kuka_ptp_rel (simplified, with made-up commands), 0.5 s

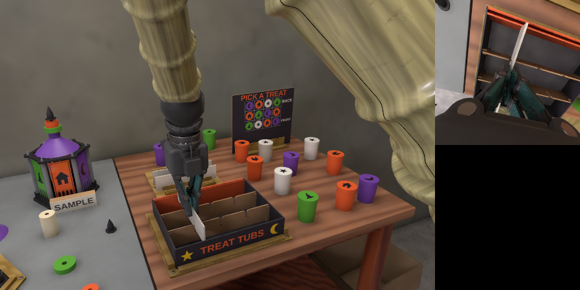R joints 140 -12 -42 125 54 -42 -25, 536 -459 885, -1 0 -100, -77 -64 1, 2. Torso joints 535. Base. Camera 288 124 1302, 27 -87 -40, -96 -29 -1

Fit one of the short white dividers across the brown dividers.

PTP_REL {A1 -0.76, A2 1.40, A3 1.42, A4 0.38, A5 1.60, A6 2.79, A7 -1.29}
GRIP(0.0)
